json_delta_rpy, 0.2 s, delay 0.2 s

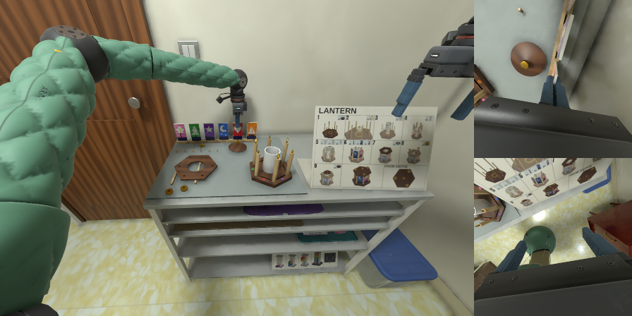R 561 -356 320, 0 0 -100, 0 -100 0, 110. L 894 135 108, 1 0 -100, 98 20 1, 3. Base. Camera 148 12 447, 80 13 -59, 16 -99 0

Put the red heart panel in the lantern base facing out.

{"left": {"position": {"x": -0.1, "y": 0.0, "z": 26.7}, "rotation": {"roll": 0.0, "pitch": 0.1, "yaw": -1.1}, "grip": 0.00}}
